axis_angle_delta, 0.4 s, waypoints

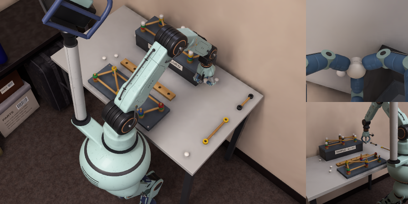R 532 -59 88, 8 -5 -100, 16 99 -4, 18, tips 0 -18 131, 15 7 132, -14 8 131. Base. Camera -475 -614 1576, 40 38 -83, 68 -74 -1

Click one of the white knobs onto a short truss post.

position: -9.7 2.7 0.0; rotation: 0.03 0.03 -1.00 24.1; gripper: 0.4; thumb: 0.0 1.5 -1.0; index: -2.5 -1.2 -2.3; middle: 2.1 -1.4 -1.9
